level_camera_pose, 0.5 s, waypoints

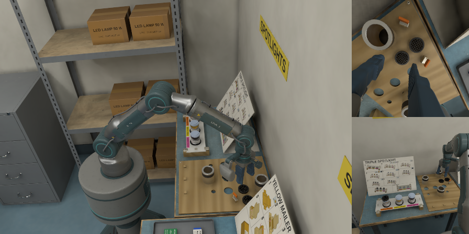R 181 1098 956, -6 100 -4, -77 -7 -64, 60. Base. Camera 1183, -6 60 80, 99 10 0
R545774489494600496423493436060 B500500500

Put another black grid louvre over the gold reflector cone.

R546793489494600495429492430060
